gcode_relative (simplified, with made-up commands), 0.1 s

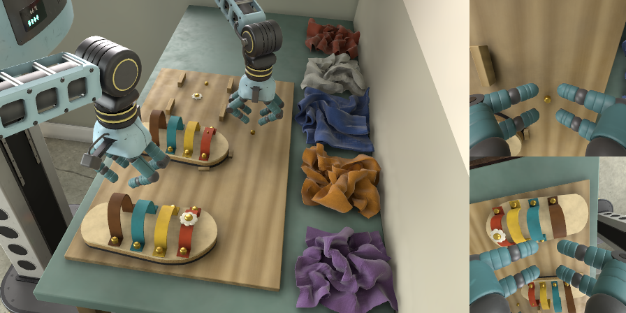R 344 -239 140, 0 -1 -100, -98 18 0, 20, tips 19 -18 109, 19 18 109, -19 18 109, -19 -18 109. L 531 94 33, 0 0 -100, 100 -1 0, 20, tips 18 18 109, 19 -18 109, -19 -18 109, -19 18 109. Base. Camera 569 -697 663, -7 72 -69, 99 14 4

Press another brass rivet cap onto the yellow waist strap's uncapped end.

T1 G91 G1 X0.0 Y0.0 Z0.0 A0.0 B0.0 C0.0 S19.7
T2 G91 G1 X0.1 Y0.4 Z-5.0 A-0.2 B0.0 C0.3 S19.9
